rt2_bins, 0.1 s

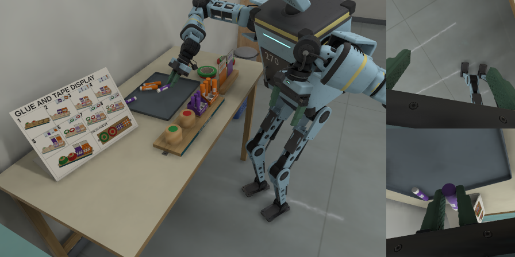R 522 -305 96, 64 8 -76, -25 96 -11, 18. L 394 341 286, 20 1 -98, -12 -99 -3, 110. Base. Camera 979 865 833, -34 -69 -64, -89 46 -3

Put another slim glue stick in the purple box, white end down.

0 126 132 141 117 126 138 223 128 128 128 128 128 128 1 128 128 128
